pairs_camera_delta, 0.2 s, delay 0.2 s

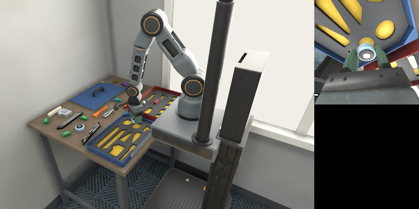R -118 76 1188, -2 84 55, -50 -48 72, 46. Base. Camera 1606, 1 -84 -55

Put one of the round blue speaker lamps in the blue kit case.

position x=+1 y=+10 z=+8 grip=-10 | base forward=+0 left=+0 turn_left=+0.0
